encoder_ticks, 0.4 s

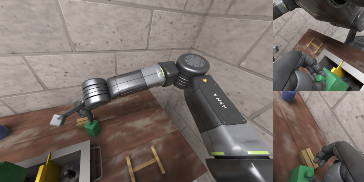R joints 117 19 -99 110 -112 62 -114, 477 64 149, 0 0 -100, 82 57 0, 31, tips 15 24 124, 24 70 126, 6 70 125, -10 40 66, -22 39 60. L joints 77 65 -30 120 131 -104 -45, 323 249 249, 0 0 -100, 37 93 0, 6, tips 15 -36 124, 24 -58 126, 6 -57 125, -10 -43 56, -22 -42 51. Torso joints 155. Base. Camera 183 -32 527, 69 -32 -65, -36 -93 8
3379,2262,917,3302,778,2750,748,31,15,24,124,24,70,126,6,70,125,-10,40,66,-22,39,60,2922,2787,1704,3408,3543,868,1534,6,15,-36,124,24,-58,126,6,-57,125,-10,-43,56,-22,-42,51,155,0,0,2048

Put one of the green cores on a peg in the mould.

3379,2263,917,3303,778,2750,748,31,15,24,124,24,70,125,6,70,125,-10,40,66,-21,39,60,2876,2828,1694,3445,3536,909,1491,0,17,-56,117,21,-46,121,6,-49,121,-10,-43,56,-21,-41,51,155,0,0,2048
